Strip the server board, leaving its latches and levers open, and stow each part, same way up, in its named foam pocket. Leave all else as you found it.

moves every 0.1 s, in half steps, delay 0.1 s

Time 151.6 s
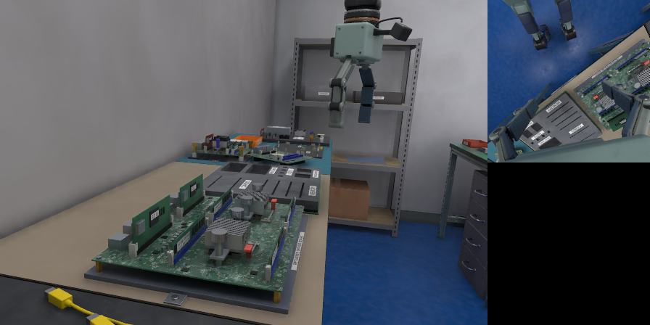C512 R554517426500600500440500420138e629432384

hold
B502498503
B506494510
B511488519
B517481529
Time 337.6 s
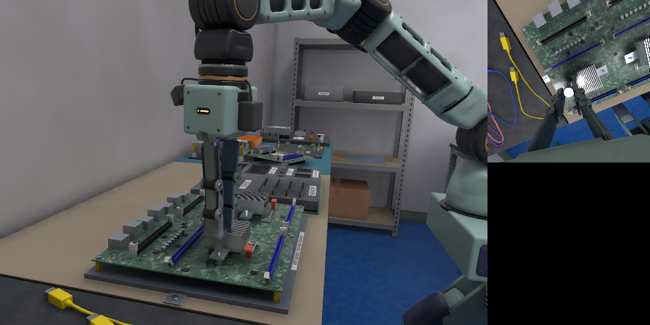C512 R494546369500600501531499595020e554465432

R500498500500382500500
R500500500500390500500e483528517
R500500500500432500500
hold
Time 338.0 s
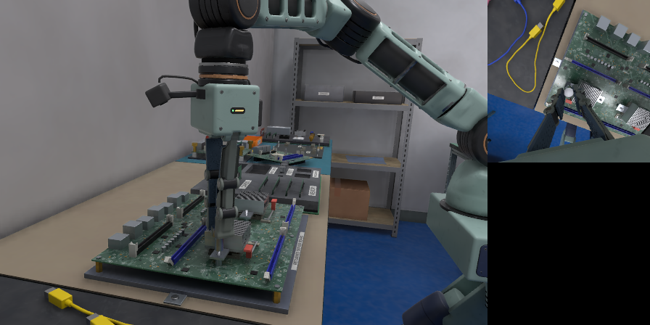C512 R494545369500600501452499587020e550470436

hold
R500500500500500500500
hold
R500498500
R500488500
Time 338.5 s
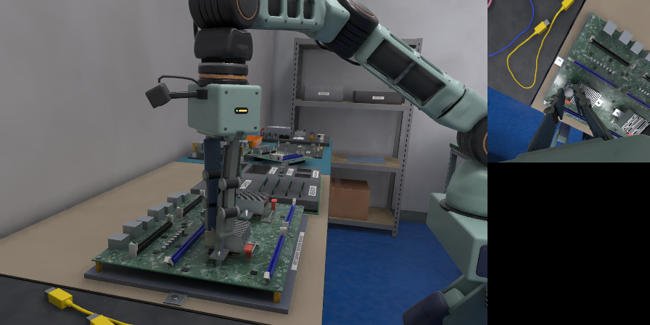C512 R494545369500600501448499585020e550471436

R500474502500502500500
R505460516500508500500
R510454536500518500500
R517462565500532500500
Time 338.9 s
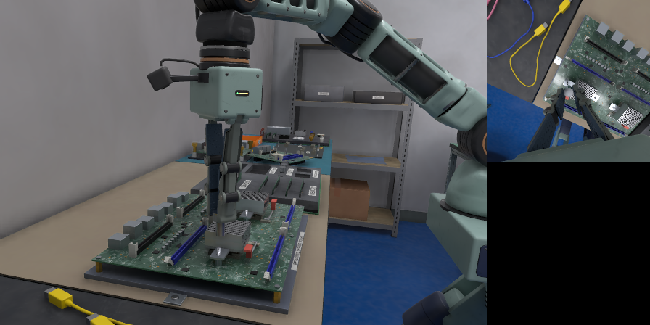C512 R495539371499600501451499587020e552469437

R524476589500544498500
R529488605500552498500e557462569
R529494605500554498500e561464565
R527498607500554498500e565464555
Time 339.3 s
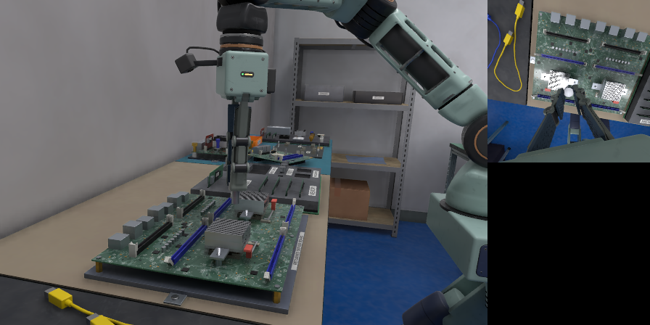C512 R500535391499600500484500599020e562460449

R527500607502554498500e568466547
R529500605502554498500e568470537
R529500605502554500500e570470531
R529498607500554500500e569472525
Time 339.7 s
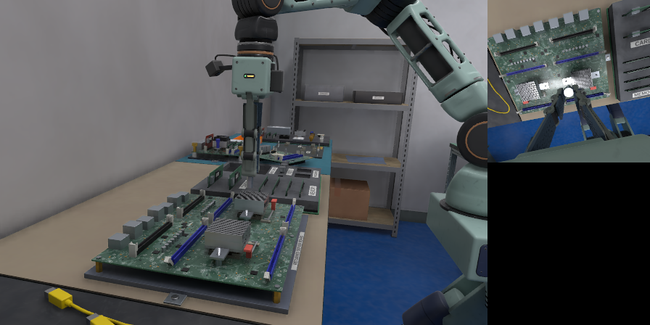C512 R506535414500600500525500597020e577452460

R527498607500554498500
R527500607502552498500
R529500607502554500500
R529500607502554500500
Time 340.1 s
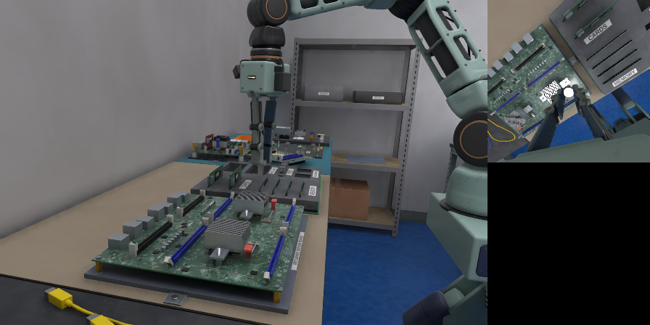C512 R513535441500600500566500575020e596446464

R529500609502554498500
R527500609500554498500
R527500607500554500500
R529500607502554500500
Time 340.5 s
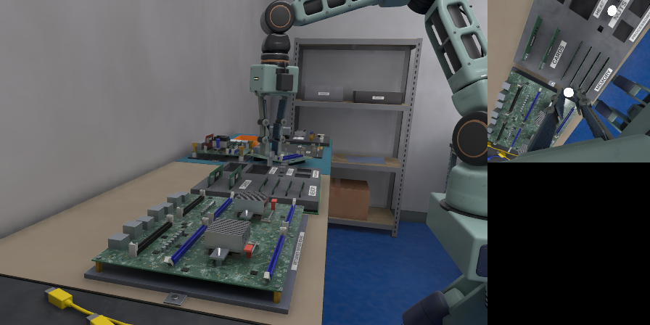C512 R519535461500600500588500547020e603444465

R529500605502552500500e523500511
R529500607502554500500e517504517
R527506605502552498500
R527516601502550498500
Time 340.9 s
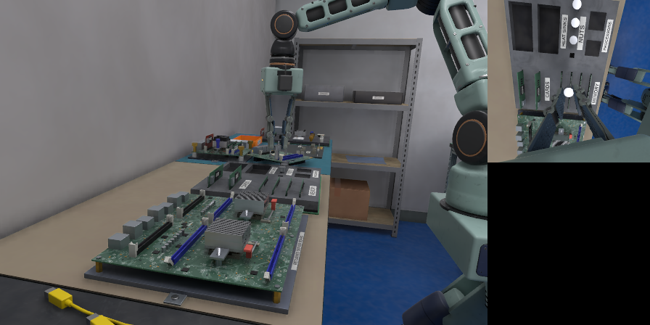C512 R525535485500600500600500508020e608443467

R524530589502544500500
R515546557502530500500
R507556528502514500500
R502550508502504500500
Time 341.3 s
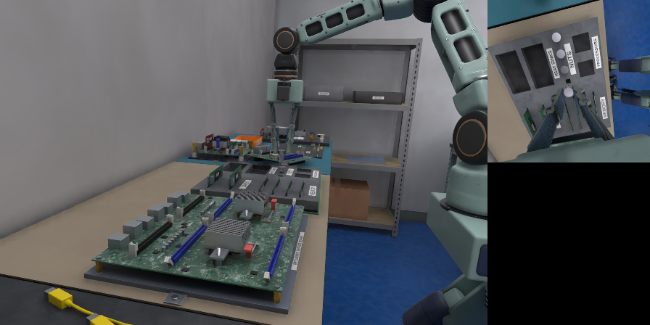C512 R529543501501600500598499480020e608447473

R500534502
R500518500
hold
hold
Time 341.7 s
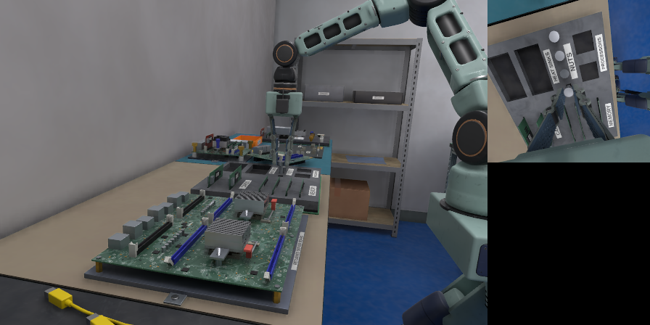C512 R530549501501600501598499479020e607448475

hold
R500506498
R500514498
R500520498
R500520500
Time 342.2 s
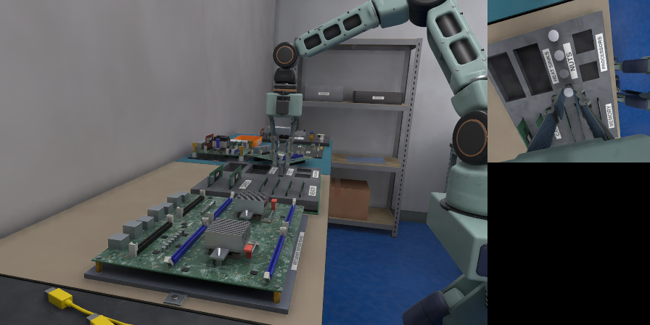C512 R530550501501600501598499479020e606449476

R500518500
R500516500
R500510500
hold
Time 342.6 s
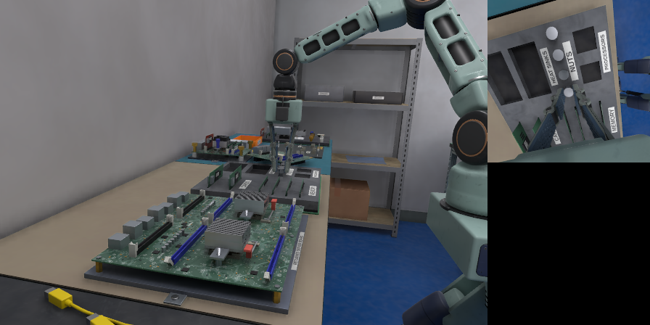C512 R530554501501600501598499479020e606450477

hold
R500500500500500502512
hold
hold
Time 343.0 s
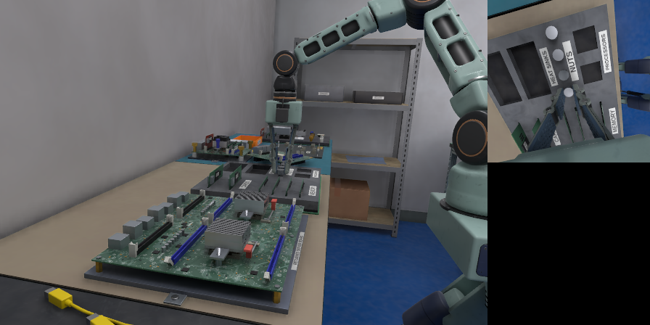C512 R530555501500600501598500479023e606450477

hold
hold
hold
R500488500
R500474498500502498500
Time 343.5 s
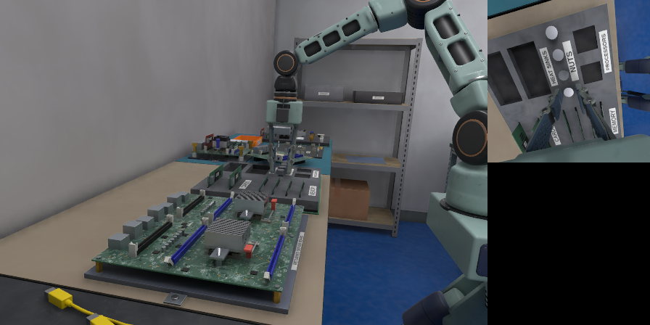C512 R530555501500600501598500479033e606450477

R498456494500504500500e508492490
R495446486500508500536
R490450462500522500500
R479462433500538500500
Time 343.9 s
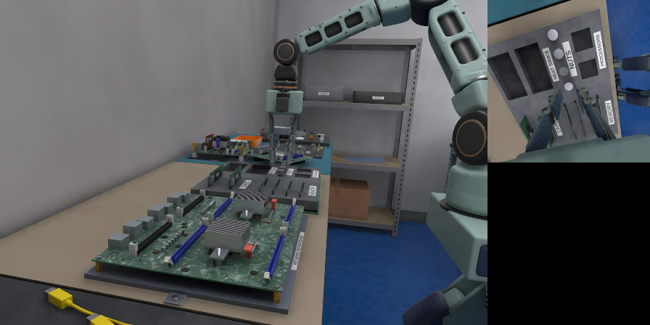C512 R529546500501600501597500476034e608447474

R474478413500548500500
R473490403498556500500
R473498401498558500500
R471500399500556500500
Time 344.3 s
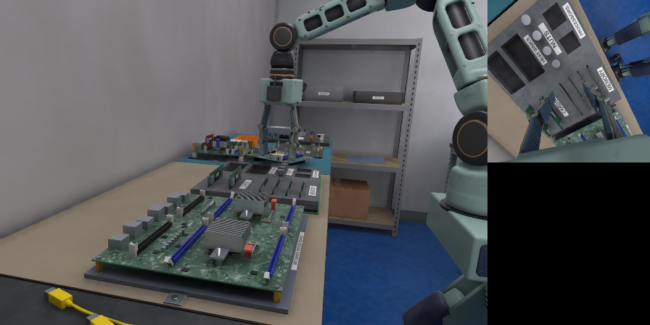C512 R523541480500600501580500440069e603441460

R471500399500558500500
R471500399498558500500
R471500401498558500500e475498475
R471500399498558500500e473500477
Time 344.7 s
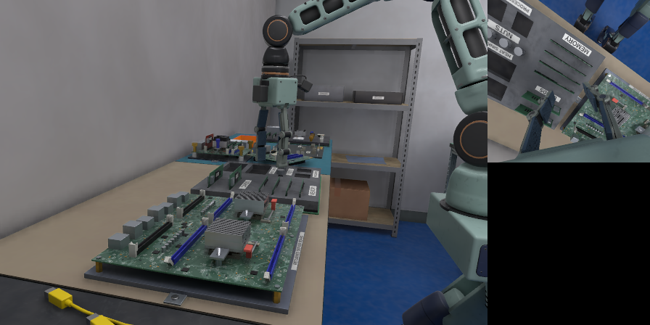C512 R518541460500600501552501414069e599439453

R473500399500558500500e471502473
R473502399500558500500
R471508401498556500500
R474516407498554500500
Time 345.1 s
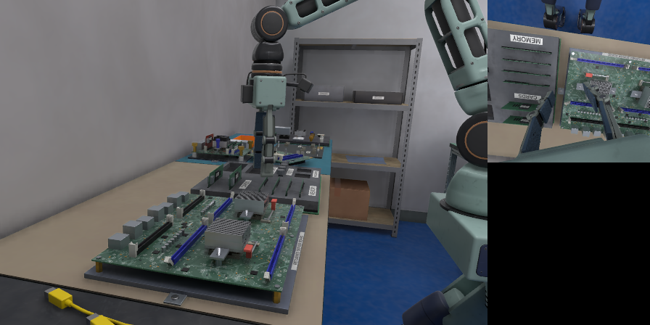C512 R512541438501600501511501401069e593440447

R479530429500542502500
R486542453500528502500
R495540476498516500500
R498528492
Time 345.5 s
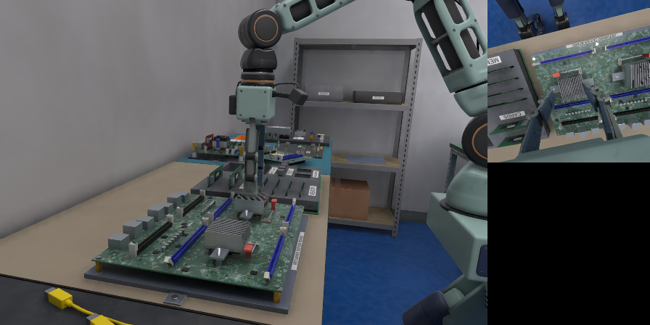C512 R507547422501600501479501402069e584442443

R500514500
hold
hold
hold
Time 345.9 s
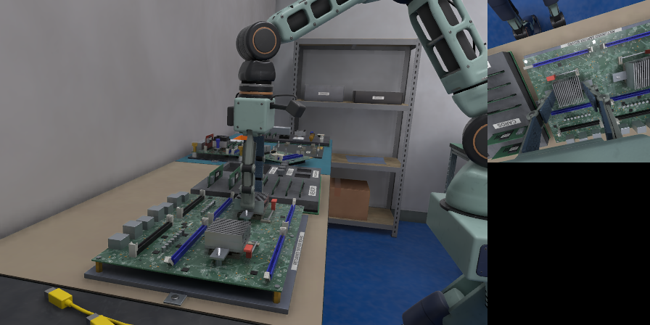C512 R507551421500600500476501403069e582443443

R500500500500500500460
R500500500500500500460
R500500500500500500460
R500500500500500500460
